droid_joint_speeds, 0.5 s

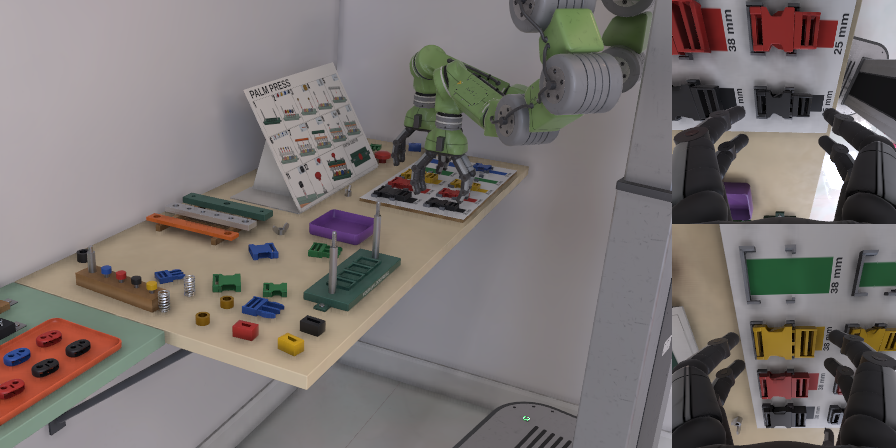R joints -9 0 43 64 50 -135 -131, 519 -126 51, 1 0 -100, -98 -19 -1, 100, tips 18 -58 147, 18 58 147, -18 57 147, -18 -57 147. L joints -33 -43 87 54 41 -124 86, 362 29 53, -1 5 -100, -98 -18 0, 87, tips 18 52 147, 18 -52 147, -18 -51 147, -18 51 147. Torso joints 731. Base. Camera -516 1560 657, 57 -74 -37, -78 -62 4

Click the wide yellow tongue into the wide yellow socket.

[0.00, 0.02, -0.07, -0.07, -0.12, 0.18, -0.12, 0.43, 0.000, 0.024, 0.000, 0.000, -0.033, 0.000, 0.000, -0.033, 0.001, 0.000, 0.025, 0.001, 0.00, 0.09, -0.19, 0.04, -0.07, 0.11, -0.06, 0.53, 0.000, -0.025, 0.000, 0.000, 0.033, 0.000, 0.000, 0.034, 0.000, 0.000, -0.031, 0.000, -0.001, 0.000, 0.000, 0.000]
